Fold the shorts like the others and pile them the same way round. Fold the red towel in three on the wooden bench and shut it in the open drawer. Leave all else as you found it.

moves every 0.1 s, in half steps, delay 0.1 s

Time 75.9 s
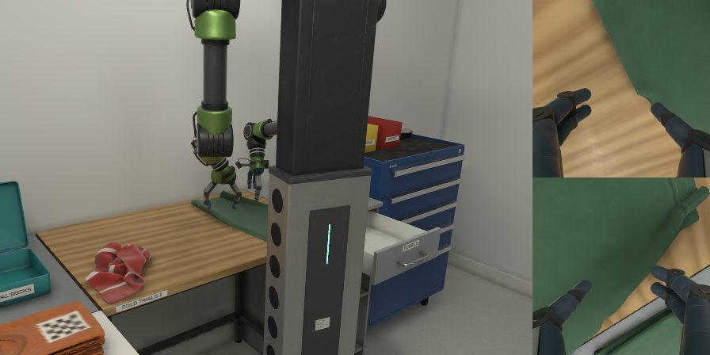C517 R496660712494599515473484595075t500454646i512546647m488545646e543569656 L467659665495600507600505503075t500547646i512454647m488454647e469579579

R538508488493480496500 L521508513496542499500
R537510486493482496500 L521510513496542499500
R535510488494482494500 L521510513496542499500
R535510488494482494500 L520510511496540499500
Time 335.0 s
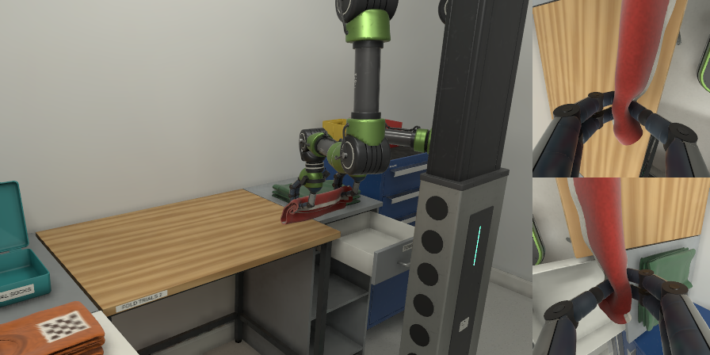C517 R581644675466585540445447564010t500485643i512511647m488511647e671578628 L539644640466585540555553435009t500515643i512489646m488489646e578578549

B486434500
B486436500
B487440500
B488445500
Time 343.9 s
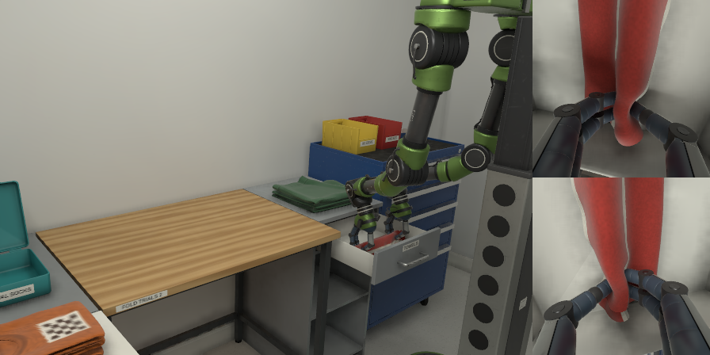C517 R639703710491599511437486576010t500483644i512510646m488510646e693606669 L597703676491599511563514424009t500516644i512490645m488490646e613604610

R508508491483500487500 L506510490483500487500
R508506493487500489500 L505506493487500489500
R504504495491500492500 L504504495
L502500496495500496500
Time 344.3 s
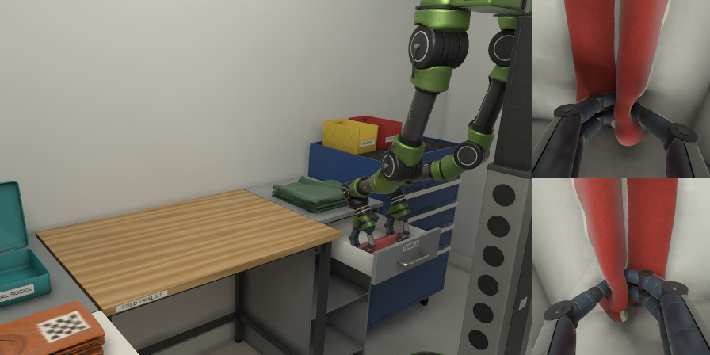C517 R640704709497600503436496577010t500483644i512510645m488509646e689605673 L598704674498600504564505423009t500517644i512490645m488491645e611603615

hold
hold
hold
L500500500
R498500501 L498502501498500501500
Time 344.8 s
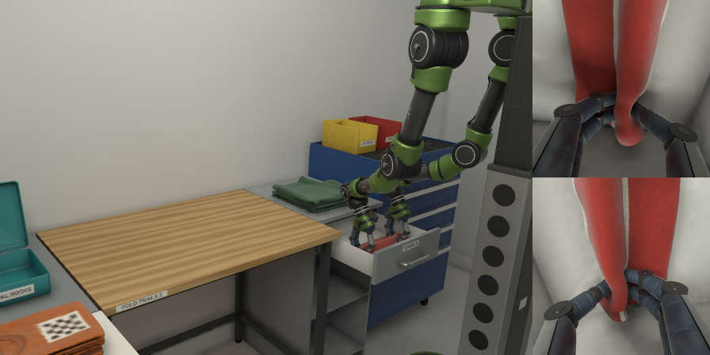C517 R640704709498600503436497577010t500483644i512510645m488509646e688605673 L599704674498600503564503423009t500517644i512490645m488491645e611603616

R497502502 L498504504497500499500
R496504505497500499500 L496506505
R496506505 L494508506497500499500
R494508506 L494510506
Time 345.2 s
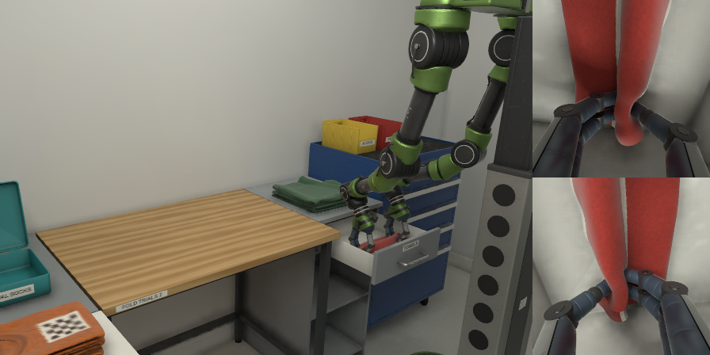C517 R640705709498600502436497577010t500483644i512510645m488509646e686604675 L598705675499600502564502423009t500517644i512490645m488491645e610601619

R492508507 L492510507
R493508508 L494510506
R493508508 L492508507
R493508508 L492506507
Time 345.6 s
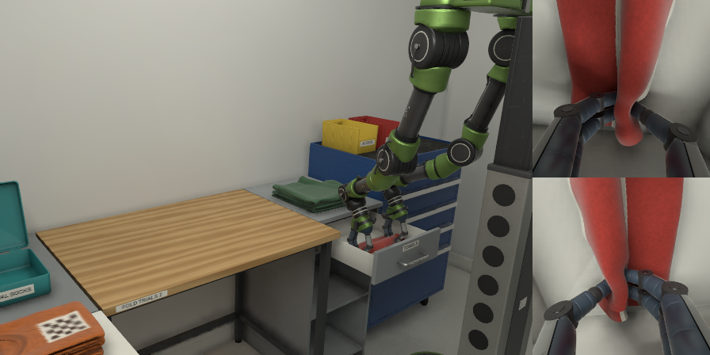C517 R639706711498600501436498577010t500483644i512510645m488509646e684603677 L597707676498600501564502423009t500517644i512490645m488491645e609600623

R495508507 L494506506
R502498499 L502498499
R502498496 L502498496
R504500495
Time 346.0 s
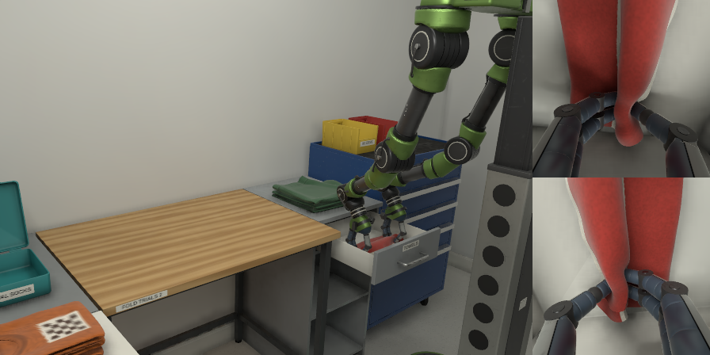C517 R638706712498600501436498577010t500483644i512510645m488509646e683603678 L596707677499600501564502423009t500517644i512490645m488491645e608599624

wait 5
L500502496
R503502498
hold
hold
hold
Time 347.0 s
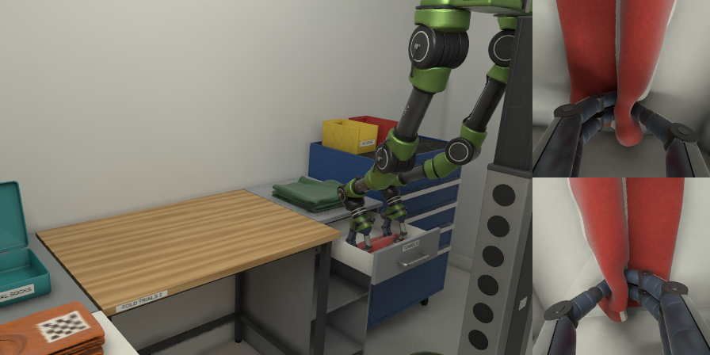C517 R638706711498600501436498577010t500483644i512510645m488509646e683603677 L596707677499600501564502423009t500517644i512490645m488491645e608600624

hold
hold
hold
L501502497
hold
hold
R502504499
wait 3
Rt500519492i500486494m500485493 Lt500481491i500513495m500514494
Rt500507497i500499499m500498498 Lt500493496i500500499m500501498
Rt500488501i500519502m500519501 Lt500513501i500481502m500481501
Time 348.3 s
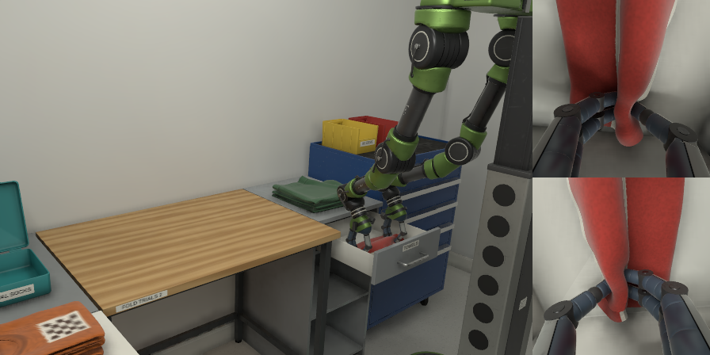C517 R638707711498600501436498577011t500482644i512510645m488510646e683603678 L596707677499600501564502423010t500517644i512490645m488490645e608599624

Rt500477501i500523501m500525501 Lt500523501i500476502m500475501
Rt500476501i500527500m500526500 Lt500525501i500472501m500473501
Rt500483500i500525499m500524499 L502500499t500519500i500475499m500475499
Rt500494500i500520498m500519498 Lt500506500i500480499m500481499
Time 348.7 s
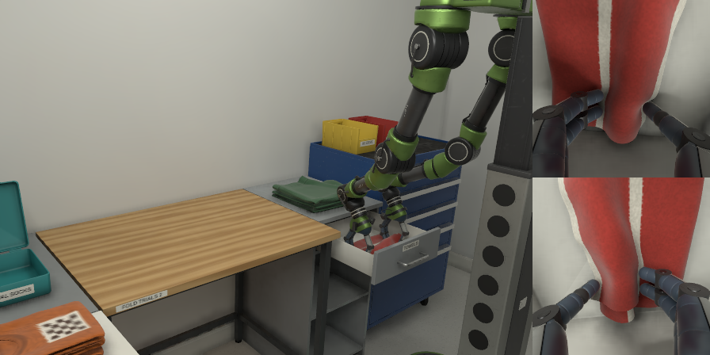C517 R638707711498600501436498577062t500459645i512538646m488538646e683603678 L596707677498600501564502423062t500542645i512462646m488462646e608600624

Rt500500501i500513499m500513499 Li500487499m500487499
Rt500501500i500508499m500508499 Lt500498500i500499500m500499500
Rt500505500i500494501m500494501 Lt500493500i500511501m500511501
R501500497t500512499i500485501m500485501 Lt500499500i500507501m500507501
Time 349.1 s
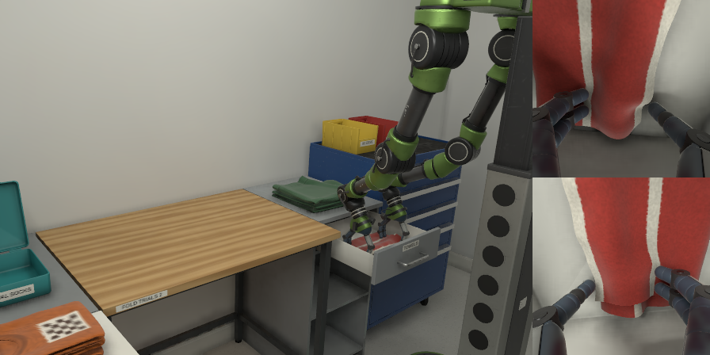C517 R638707711498600501436498577073t500459645i512549645m488549645e683603678 L596707677498600501564502423069t500541645i512455646m488455646e608599624

Rt500519497i500479500m500478500 L501500497t500499500i500501501m500501501
R501502497t500518496i500482498m500481498 Lt500492499i500505500m500505500
Rt500511498i500487499m500487499 Lt500487498i500509499m500509499
Rt500504500i500492500m500493500 Lt500491499i500507500m500507500
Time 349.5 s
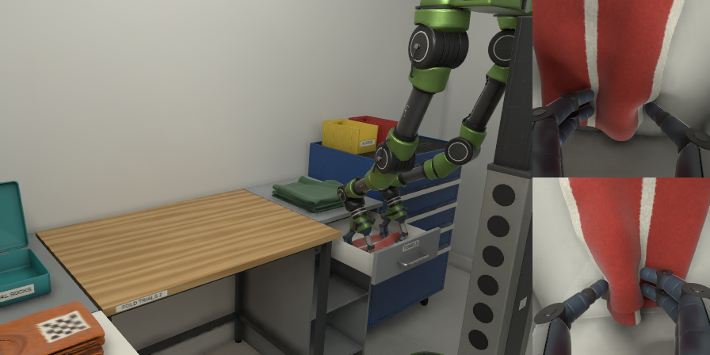C517 R638707711498600501436498577032t500478642i512528645m488527645e683603678 L596707677498600501564502423054t500533644i512461646m488461646e608600624

Rt500500502i500496501 Lt500495500i500505500m500505500
R502500499t500499502i500498501m500498501 Li500503500m500503500
Rt500499501
L502502499t500500501i500502500m500502500
hold
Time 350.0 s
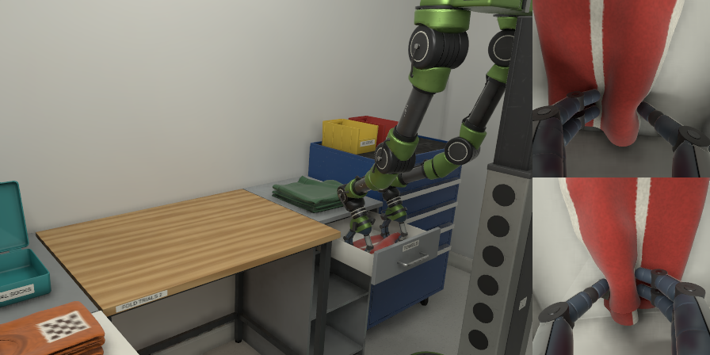C517 R638707711498600501436498577032t500477645i512525646m488525646e683603678 L596708676498600501564502423045t500528645i512466646m488466646e608599624

R502502499 L502500499
Rt500499500
Ri500500501m500500501
L501500497
hold
Rt500500501
hold
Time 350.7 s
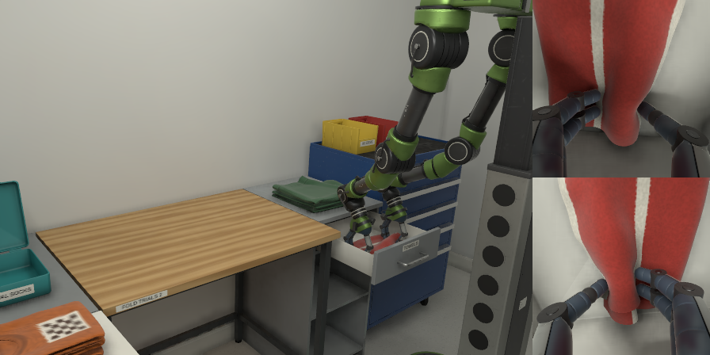C517 R638708711498600501436498577033t500475646i512525647m488525647e683603678 L596708677498600501564502423046t500529645i512466646m488466646e608599624

Lt500501500
Rt500501500
Ri500499500m500499500
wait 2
Rt500501500
hold
Ri500501500m500500499 Lm500500501
R501498497t500493500i500507500m500507500 L501498497t500505501i500496501m500496501
R501496497t500483500i500516500m500516500 L501496497t500513501i500491501m500491501
R502494499t500479500i500520500m500520500 L502494499t500516500i500488500m500488500
R500494500i500518500m500518500 L500494500i500489500m500489500
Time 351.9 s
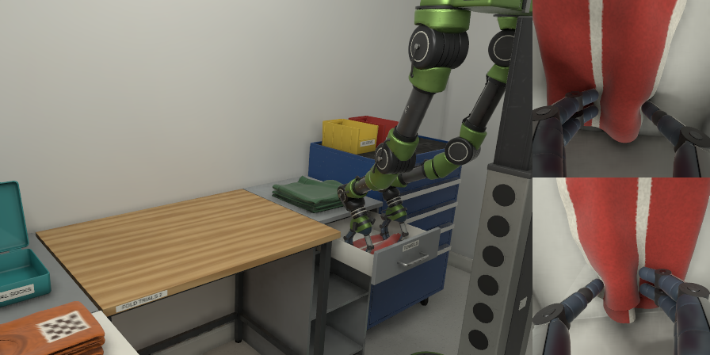C517 R638707711498600501436498577059t500461646i512537647m488537647e683603678 L596707676498600501564502423064t500540646i512460647m488460647e608600623

R500494500i500514499m500513499 Lt500507499i500491499m500492499
Ri500510499m500508499 L500496500i500494500m500494500
R501494497m500502500 L501496497m500496500
Ri500499500m500498500 L501494497i500501500m500501500
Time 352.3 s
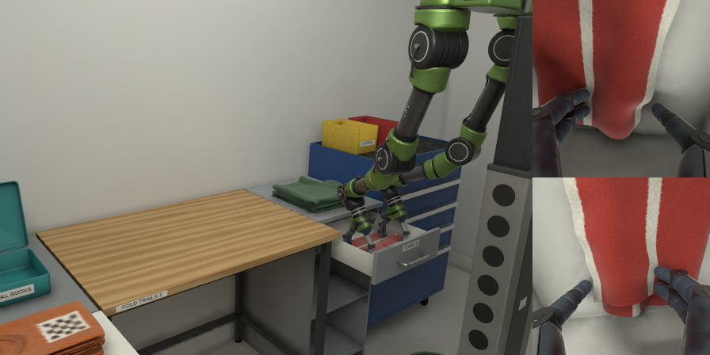C517 R638706711498600501436498577080t500454646i512551646m488550646e684603677 L596707677498600501564502423079t500547645i512451647m488451647e608600623

Rt500501500
R502496499t500505500i500494501m500495501
R500494500t500508499i500493500m500494500 L501496497
R500492500t500506499i500495500 L502492499i500501500m500501500
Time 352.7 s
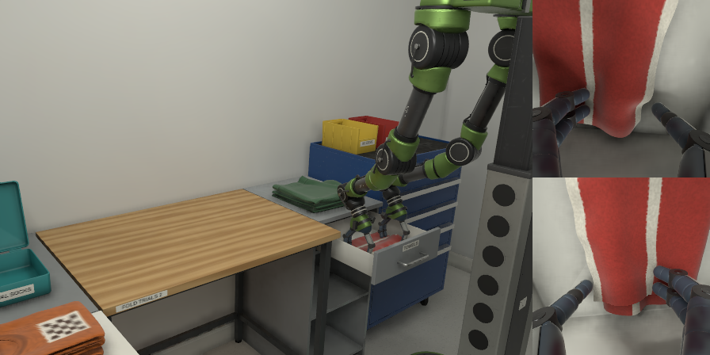C517 R638706711498600501436498577073t500456646i512547647m488546647e684603677 L596706676498600501564502423077t500547645i512453646m488453646e609600622

R500490500t500504500i500496500m500496500 L502488499
R502486499t500493500i500502500m500503500 L502486499
R502480499 L501482497
R501476497t500493500 L499476498
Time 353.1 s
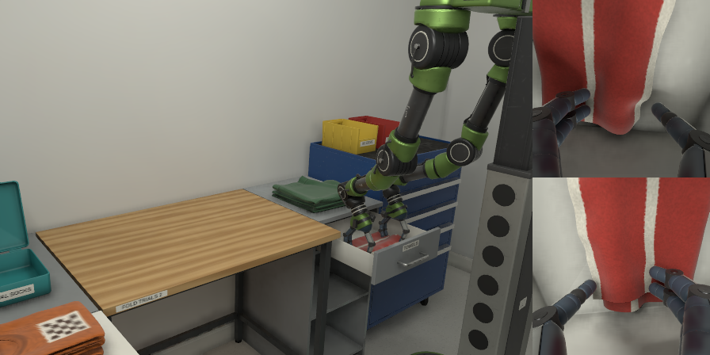C517 R638704711498600501436498577072t500456645i512544646m488544646e685604676 L596704676499600501564502423077t500547645i512453646m488453646e609601621

R501472497 L499472498
R501472497 L500470500
R502470499 L502470499
R500472500 L502472499
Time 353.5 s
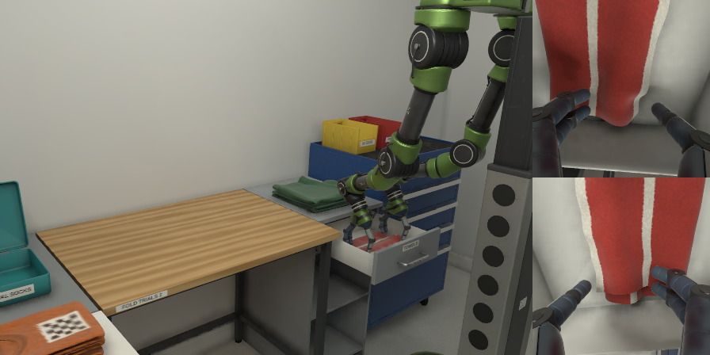C517 R638700711498600501436498577076t500453645i512545646m488546646e687605674 L596700677499600501564502423077t500547645i512453646m488453646e610602617

R502480499 L501480497
hold
R501496497
hold
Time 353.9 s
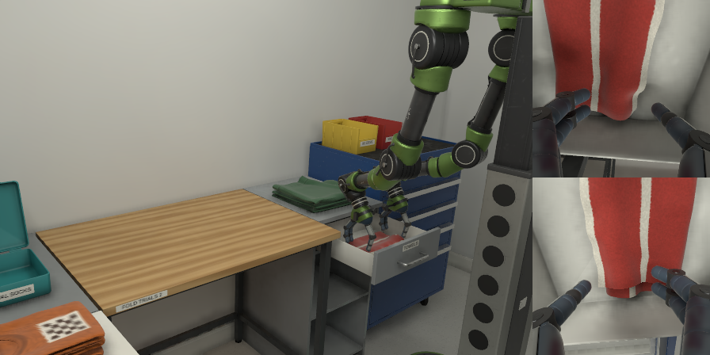C517 R638697711499600501436498577076t500453645i512545646m488546646e688605674 L596697676499600501564502423077t500547645i512453646m488453646e611603616

hold
Rt500506500i500494500m500494500 Lt500494500i500506500m500506500
Rt500512500i500488500m500488500 L499500498t500488500i500513500m500512500
R503500501t500512500i500488500m500488500 Lt500488500m500512500
Rt500512500i500488500m500488500 L496500498t500488500i500512500m500512500
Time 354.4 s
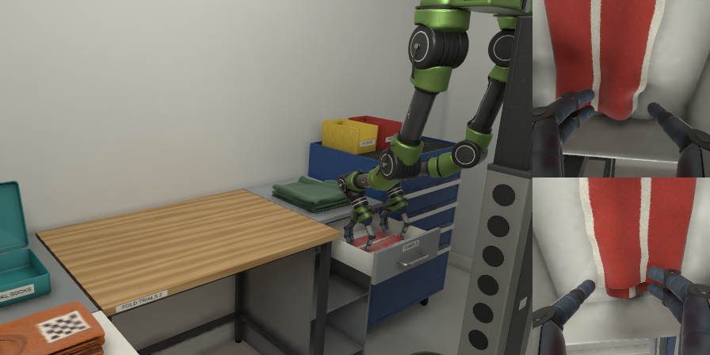C517 R638697711499600501436498577057t500463645i512536646m488537646e688605674 L596697676499600501564502423058t500538645i512463646m488463646e611603616

Rt500512500i500488500m500488500 Lt500488500i500512500m500512500
R503498501t500502500i500499500m500499500 L496500498t500492500i500507500m500508500
R503498501t500507498i500495499m500495499 L498500497t500494499i500505499m500505499
R503500501t500503500i500497500m500497500 L497500495t500497500i500503500m500503500
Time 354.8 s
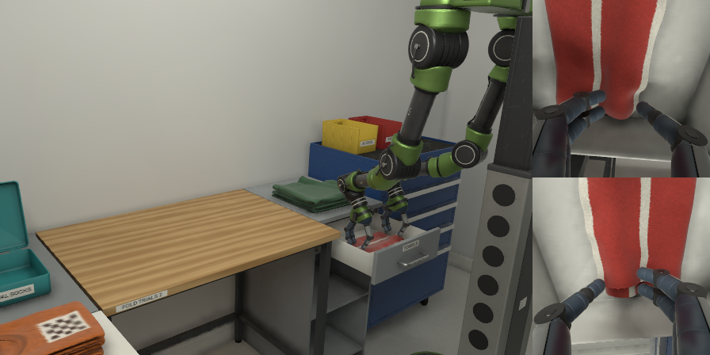C517 R639697712498600501436498577041t500471645i512529646m488529646e688605674 L595698676499600501564502423037t500527645i512473646m488473646e610603616

R503500501t500504500m500496500 L497498495t500495499i500503499m500504499
Rt500502501i500496501m500496501 L495498496502498499500t500488496i500509498m500510498
R503500501t500506499i500496499m500495499 Lt500499500i500501500m500501500
R503500501t500514495i500489497m500489497 L496500498t500494498i500506499m500505499
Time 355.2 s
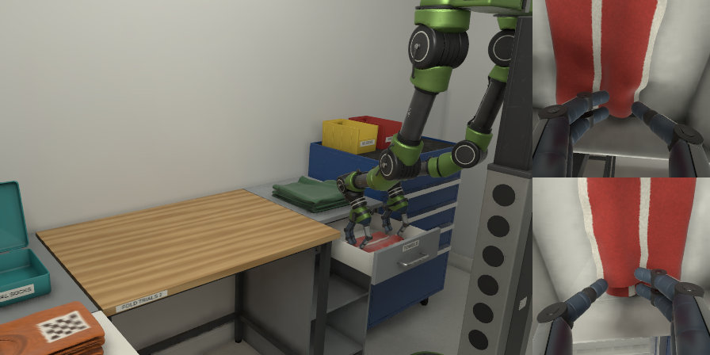C517 R639697712498600501436498577031t500476645i512524647m488524646e688605674 L595697676499600502564502423022t500519643i512479645m488480645e610603615

Rt500502500i500497500m500498500 L498500497500500500500t500506503i500498502m500497502
Rt500496502i500502501m500502501 L498500497m500498501
Lt500505502
R502498499t500496501
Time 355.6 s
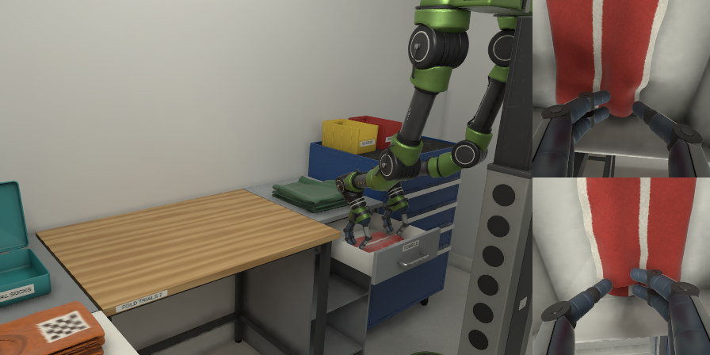C517 R639698712498600501436498577027t500478645i512522646m488522646e688605674 L594698675499600501564502423029t500524646i512477647m488478646e610603615

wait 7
R502498499
hold
hold
R502502499 L499500498
R502506499 L499502498
R500510500 L499506498
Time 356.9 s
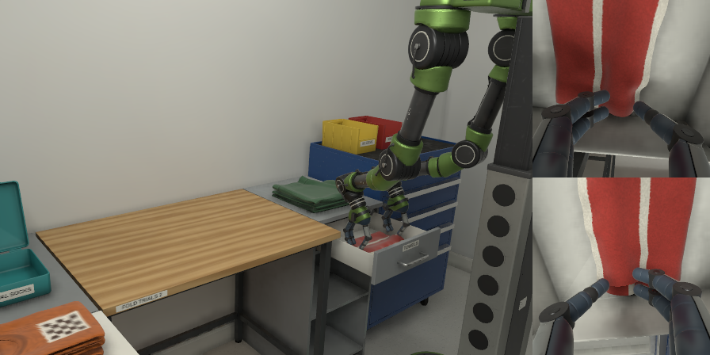C517 R639698712499600501436498577030t500476645i512523646m488522646e688605674 L594698675499600501564502423030t500524646i512477647m488477646e610603616

R500512500501500497500 L499508498
R500512500 L499508498
R500512500 L497508499
R498512501 L498510501
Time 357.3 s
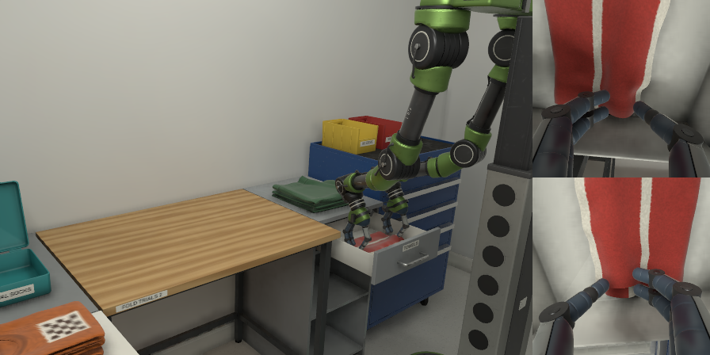C517 R639700712500600501436499577030t500476645i512523646m488522646e687604675 L594699675499600501564502423030t500524646i512477647m488477646e610602617

R498512501 L498512501
R499512503 L497512502
R498512504 L496512505
R496512505 L496510505
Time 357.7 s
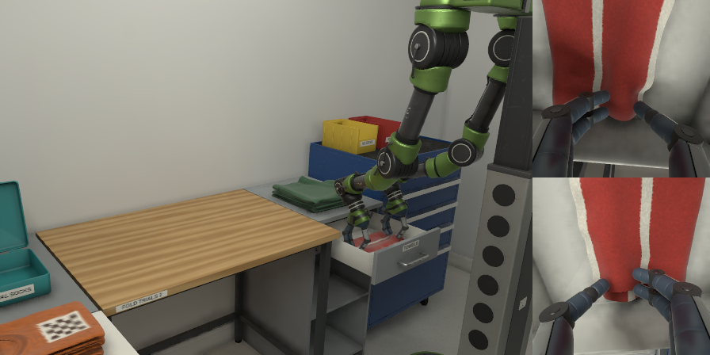C517 R639702713500600502436499577030t500476645i512523646m488522646e685604677 L593701676499600501564502423030t500524646i512477647m488477646e609601619

R494512506 L496510505
R494510506 L496510505
R494508506 L494510506
R494508506 L493510508
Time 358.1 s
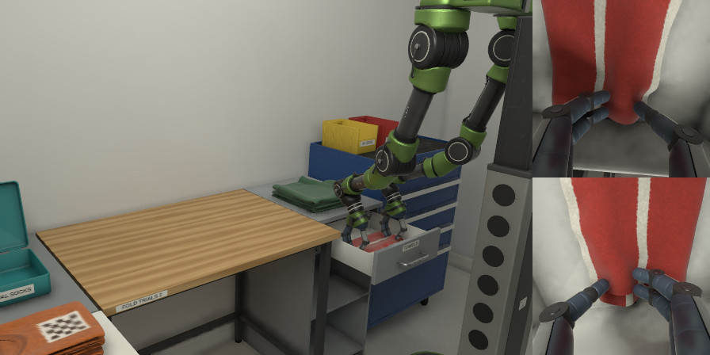C517 R638704714500600502436499577030t500476645i512523646m488522646e683603679 L592703677499600501564502423030t500524646i512477647m488477646e607600622

R495506507 L492508507
R493506508 L494508506
R495506507 L493508508
R493504508 L495508507
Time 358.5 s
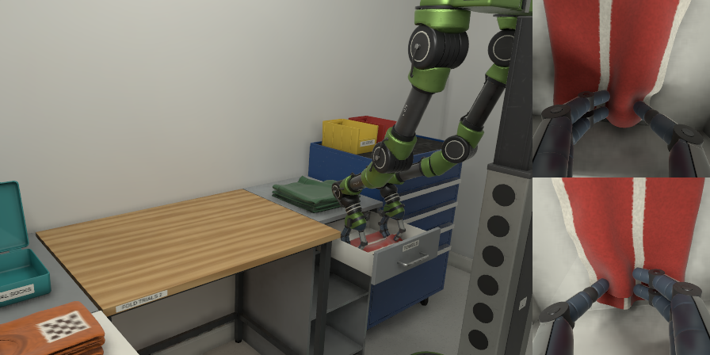C517 R637705715500600502436499577030t500476645i512523646m488522646e680602681 L591705678499600501564502423030t500524646i512477647m488477646e606598626

R493502508 L495506507
L495504503
R498500501
hold
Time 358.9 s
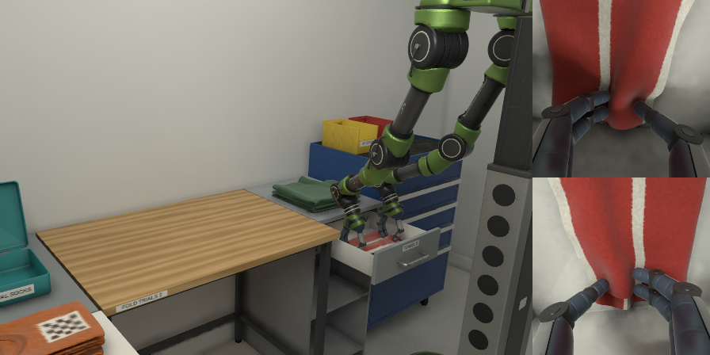C517 R636706717500600501436499577030t500476645i512523646m488522646e678601682 L590706680499600501564502423030t500524646i512477647m488477646e604597629

hold
L502498499
L502500499
R502502499
L502502499
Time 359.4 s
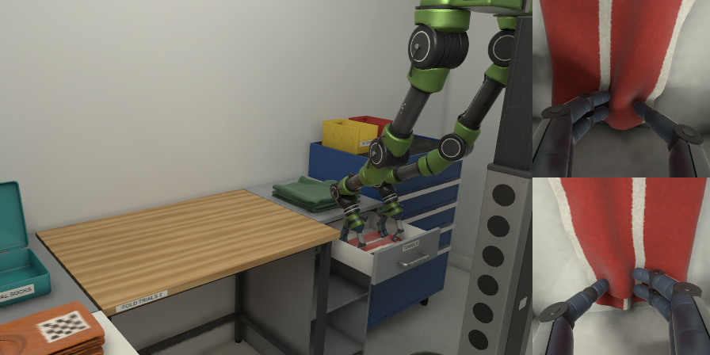C517 R636706717500600502436499577030t500476645i512523646m488522646e678601683 L590706680499600501564502423030t500524646i512477647m488477646e604597629

L502502499
L501502497
hold
R501500497 L501500497
R501502497
